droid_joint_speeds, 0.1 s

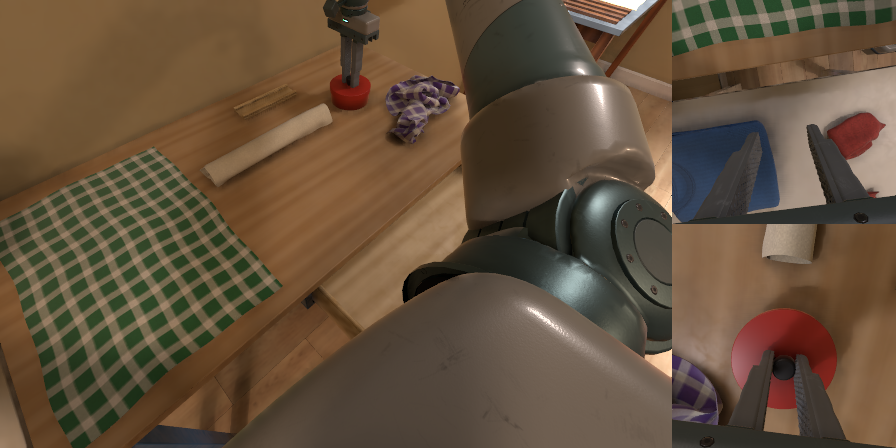R joints -66 137 19 50 -38 67 -107, 678 -636 901, 0 0 -100, 100 1 0, 22. L joints 111 53 -109 102 -78 86 -44, 599 338 982, 0 0 -100, -100 0 0, 50. Torso joints 653. Base. Head -43 54. Camera 109 -50 1367, 42 -40 -82, -68 -73 0

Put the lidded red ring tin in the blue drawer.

[0.05, 0.00, -0.01, 0.02, -0.01, 0.03, 0.01, 0.90, 0.00, 0.00, 0.00, 0.00, 0.00, 0.00, 0.00, 0.61, 0.000, 0.000, 0.000, 0.00, 0.00, 0.00]
